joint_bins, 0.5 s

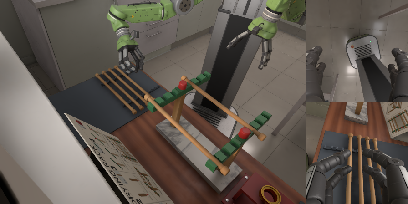R joints 40 -14 64 40 91 -117 12, 509 -304 105, 44 65 -62, 90 -31 31, 22, tips 18 -19 146, 18 19 146, -18 19 146, -18 -19 147. L joints -19 -66 87 102 117 159 -155, 301 95 214, 7 -12 -99, -30 -95 10, 126, tips 18 74 147, 18 -74 147, -18 -74 147, -18 74 147. Torso joints 734. Base. Camera 1111 96 652, -62 -31 -72, -50 87 5

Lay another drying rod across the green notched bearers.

129 135 114 124 122 137 114 44 128 128 128 128 128 128 128 128 128 128 128 128 128 128 128 128 128 128 128 255 128 128 128 128 128 128 128 128 128 128 128 128 128 128 128 128
